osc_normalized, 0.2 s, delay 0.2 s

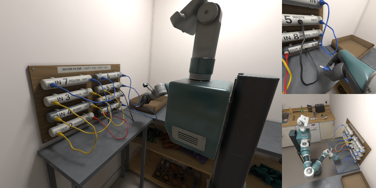R 491 -246 163, 40 32 -86, 72 -69 8, 2, tips 17 33 125, 16 57 126, 7 45 63, -10 43 56, -22 42 51. Base. Camera -58 472 505, 58 -77 -27, -79 -62 5

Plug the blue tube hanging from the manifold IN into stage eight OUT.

[0.081, -0.016, 0.029, -0.038, -0.048, -0.113, 0.99, 0.000, 0.000, 0.000, 0.000, 0.000, 0.000, 0.000, 0.000, 0.000, 0.000, 0.000, 0.000, 0.000, 0.000, 0.000, 0.000, 0.000, 0.000]
